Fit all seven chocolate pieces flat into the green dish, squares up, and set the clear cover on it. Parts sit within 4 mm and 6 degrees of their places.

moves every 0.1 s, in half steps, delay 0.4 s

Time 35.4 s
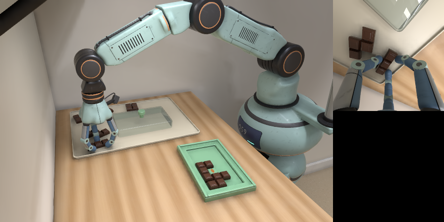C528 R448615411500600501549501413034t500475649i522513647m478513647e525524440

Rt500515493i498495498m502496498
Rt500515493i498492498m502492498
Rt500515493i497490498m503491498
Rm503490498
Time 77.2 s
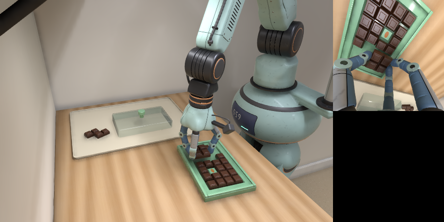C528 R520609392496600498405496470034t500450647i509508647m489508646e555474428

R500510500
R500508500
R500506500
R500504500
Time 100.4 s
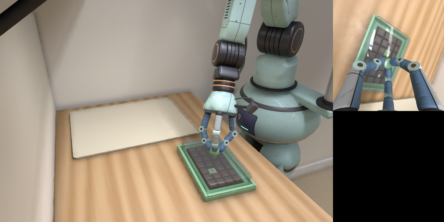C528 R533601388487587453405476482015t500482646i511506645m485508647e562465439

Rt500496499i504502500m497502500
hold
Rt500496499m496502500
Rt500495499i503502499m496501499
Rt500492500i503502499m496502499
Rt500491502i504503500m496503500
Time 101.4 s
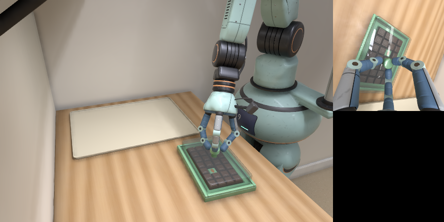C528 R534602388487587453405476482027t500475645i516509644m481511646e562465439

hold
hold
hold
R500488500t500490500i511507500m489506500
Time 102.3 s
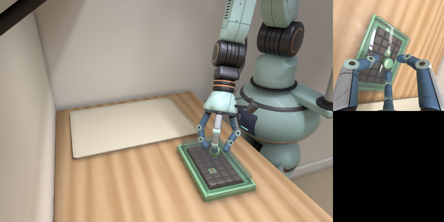C528 R533601388487587453405476482050t500465647i528516647m472516647e562465440

R534436547
R527464537501500498500
hold
R502502501
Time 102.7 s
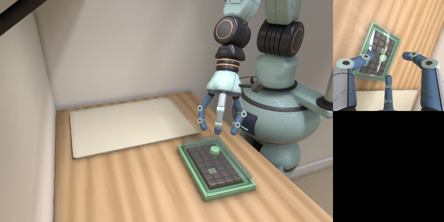C528 R535585390487587453405476481073t500455647i538522647m461522647e575457452

hold
hold
hold
hold
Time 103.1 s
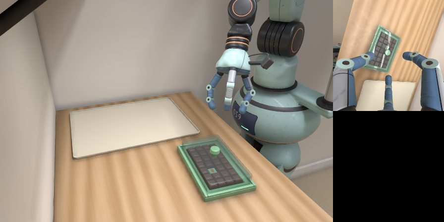C528 R541576398487587453405476482074t500455647i539522647m461523647e588453464

hold
hold
hold
hold
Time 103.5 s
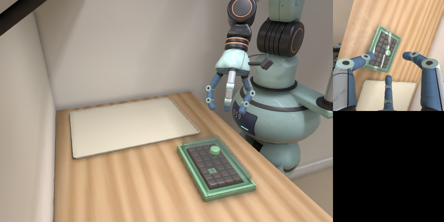C528 R541576398487588453405476482074t500455647i539522647m461523647e587453464

hold
hold
hold
hold
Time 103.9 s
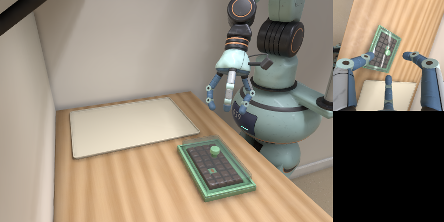C528 R541576398487588453405476482074t500455647i539522647m461523647e587453464

hold
hold
hold
hold
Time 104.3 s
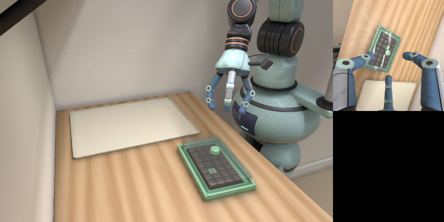C528 R541576398487588453405476482074t500455647i539522647m461523647e587453464

done
